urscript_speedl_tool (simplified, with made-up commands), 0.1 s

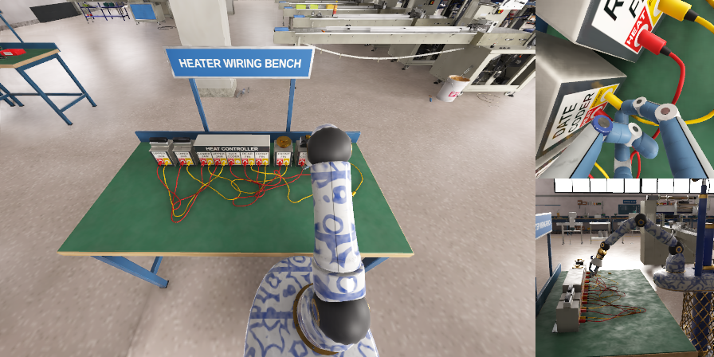R 221 668 674, 0 89 45, 1 45 -89, 12, tips 0 28 101, 7 -1 141, -7 -1 141. Base. Head 0 49. Camera 712, 0 75 66, 100 0 0

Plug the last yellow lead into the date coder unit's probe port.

speedl(in_tool([0.000, 0.000, 0.000, 0.00, 0.00, 0.00]), a=5)
rq_move(235)
set_thumb([0.000, -0.001, -0.027])
set_index([0.191, 0.035, 0.079])
set_middle([-0.189, 0.035, 0.078])
set_base([0.000, 0.000, 0.00])
set_head([0.00, 0.00])
